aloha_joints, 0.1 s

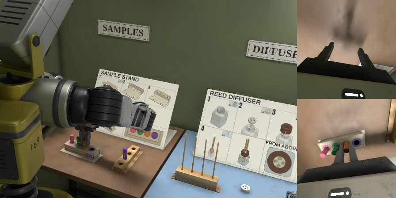R joints 57 18 -75 87 59 -91 84, 435 -41 61, 0 0 -100, -34 -94 0, 15. L joints 82 9 -116 41 -73 67 -77, 583 136 61, 0 0 -100, 96 -29 0, 75. Torso joints 473. Base. Camera -652 -402 782, 91 8 -41, 11 -99 5
[1.438, 0.164, -2.026, 0.714, -1.281, 1.162, -1.345, 0.68, 0.992, 0.308, -1.309, 1.512, 1.022, -1.595, 1.466, 0.14, 0.473, 0.000, 0.000, 0.000]

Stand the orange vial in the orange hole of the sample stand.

[1.438, 0.164, -2.026, 0.715, -1.281, 1.162, -1.345, 0.68, 0.992, 0.308, -1.309, 1.512, 1.022, -1.595, 1.466, 0.24, 0.473, 0.000, 0.000, 0.000]
